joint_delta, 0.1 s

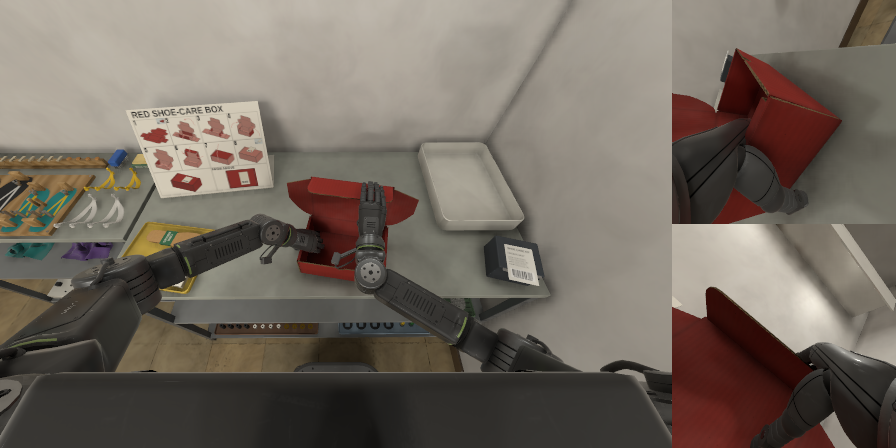R joints 13 24 -57 104 105 61 -86, 522 -74 216, 88 -6 -47, 47 -4 88, 81, tips 13 -10 103, 18 87 105, 3 90 105, -11 90 102, -23 88 86. L joints 42 33 -77 78 77 -35 -75, 497 90 19, 39 3 -92, 15 98 9, 46, tips 13 -8 104, 17 -66 105, 3 -67 105, -10 -63 102, -23 -64 92. Torso joints 854. Base. Head 0 56. Camera 120 0 712, 56 0 -83, 0 -100 0

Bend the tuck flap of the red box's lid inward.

R495490486439457498564500t500499500i500502499m500500500r500500500l500500500 L498495498488497504495501t500499500i501498501m500500500r500500500l500500500 B500500500 E501500
